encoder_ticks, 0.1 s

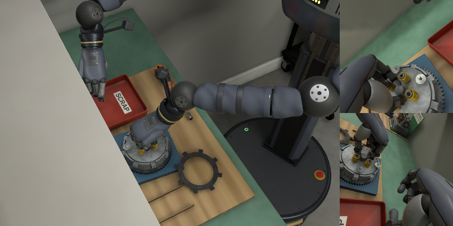R joints 23 60 -22 83 92 -58 -46, 547 -407 158, 8 8 -99, 74 66 11, 20, tips 17 23 106, 17 71 107, 6 43 74, -10 40 66, -21 39 59. L joints 61 -18 -87 45 37 -48 48, 565 -238 92, -3 -6 -100, -87 49 -1, 7, tips 16 -31 124, 17 -60 125, 7 -45 63, -10 -43 56, -22 -42 51. Torso joints 859. Base. Camera 999 203 1117, -44 -36 -82, -63 78 0
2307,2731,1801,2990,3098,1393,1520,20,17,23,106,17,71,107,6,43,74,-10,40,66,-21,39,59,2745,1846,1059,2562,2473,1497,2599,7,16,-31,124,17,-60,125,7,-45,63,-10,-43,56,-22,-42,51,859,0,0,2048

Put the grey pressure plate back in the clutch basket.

2307,2732,1801,2990,3098,1393,1520,20,16,23,107,17,71,107,6,43,74,-10,40,66,-21,39,59,2745,1847,1059,2564,2473,1495,2600,0,18,-37,122,17,-54,123,7,-45,63,-10,-43,56,-21,-41,52,859,0,0,2048
